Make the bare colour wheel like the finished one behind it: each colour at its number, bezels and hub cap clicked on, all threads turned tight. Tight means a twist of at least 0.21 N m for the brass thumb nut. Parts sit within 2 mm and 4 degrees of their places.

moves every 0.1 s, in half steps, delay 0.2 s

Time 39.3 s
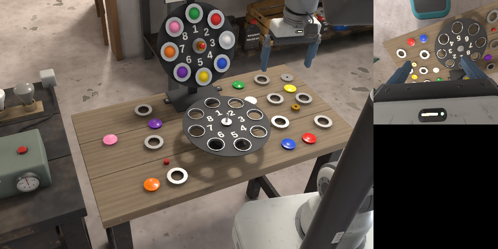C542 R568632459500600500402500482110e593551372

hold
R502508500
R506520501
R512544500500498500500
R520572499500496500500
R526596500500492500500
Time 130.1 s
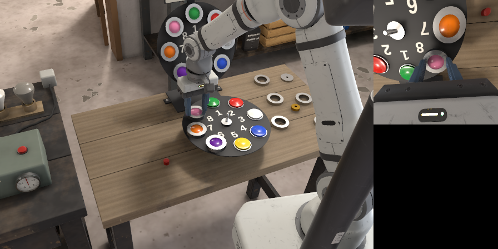C542 R513685475500600500408500460045e558566418

R560472529
R582478545
R593486552500500500528
R594496558
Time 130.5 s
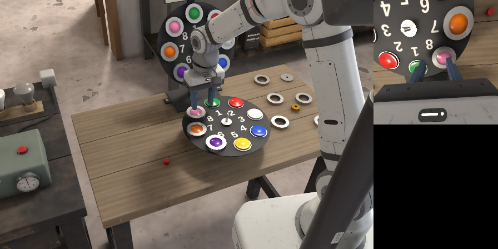C542 R521679479500600500408500460045e564564418

R594500564
R591502570
R588504574
R584508577
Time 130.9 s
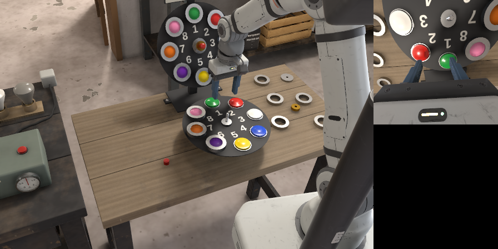C542 R540678491499600500408499460069e571564424

R579510580
R574512586
R570516589
R565520591
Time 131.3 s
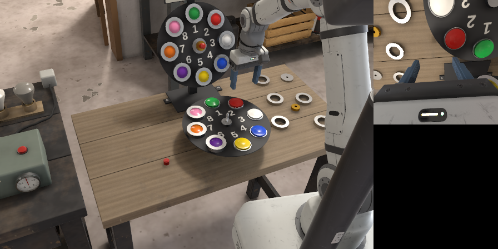C542 R557680507499600500408499460073e577570434

R561524592
R555530595
R549538594
R540550583
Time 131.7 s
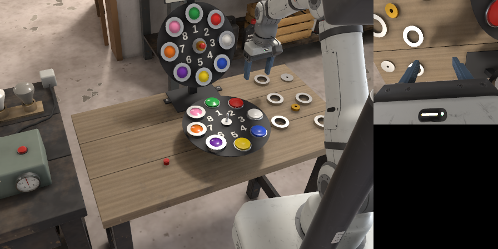C542 R569684525499600500408499460073e581580447

R532554569
R519554547
R510550530
R504538513
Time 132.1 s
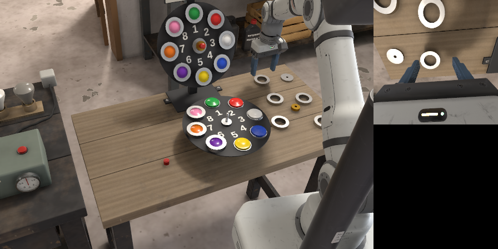C542 R577694541500600500408499460073e584594459

R501524506
hold
R500502500
hold
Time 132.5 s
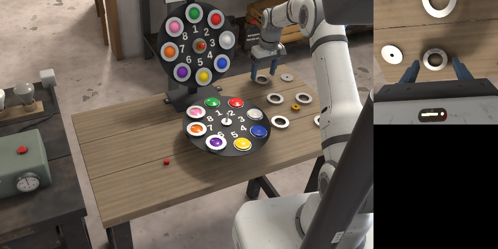C542 R578701544500600500408500460073e584598462

hold
R500506498
R502514498
R502518500
R502518500
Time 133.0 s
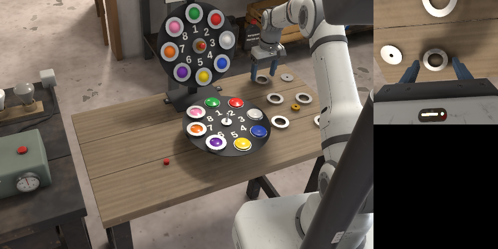C542 R578702544500600500408500460073e584598462

R500512500
R500508500
hold
hold
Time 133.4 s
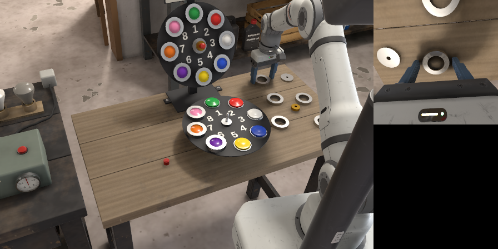C542 R578705544500600500408500460073e584600463

R500498498500500500481
hold
hold
hold
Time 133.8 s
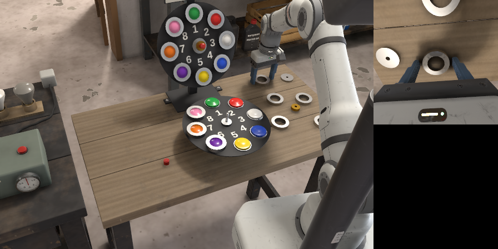C542 R578705544500600500408500460073e584600463

hold
hold
hold
R500500500500500500495
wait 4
R499488496
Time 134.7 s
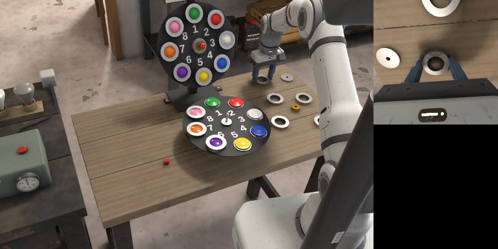C542 R578705544500600500408500460058e584600463

R496476487
R489458466500502500500
R480448442
R469442421500504500500
R461444407500504500500
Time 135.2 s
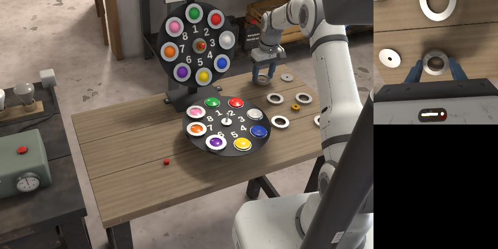C542 R577700540500600500408500461058e583592458

R452450402498506500500
R444454403498506500500
R435458407498506500500
R430460413500506500500
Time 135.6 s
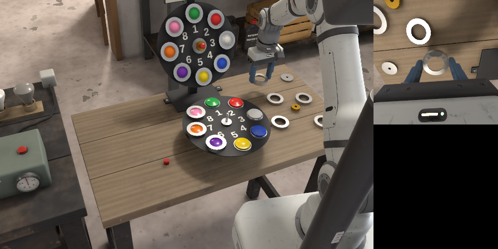C542 R569689522500600500407500464058e580576443

R423464418500506500500
R418466423498506502500
R409470430498506502500
R406474436498506500500
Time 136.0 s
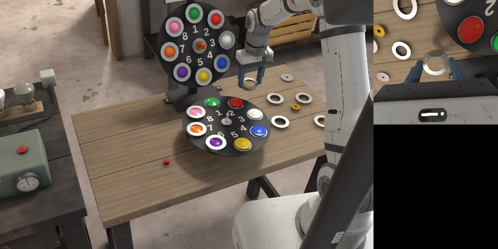C542 R554681504500600501405501468058e575567430

R405484444500506500500
R412494455
R428510467500502502500
R447520478
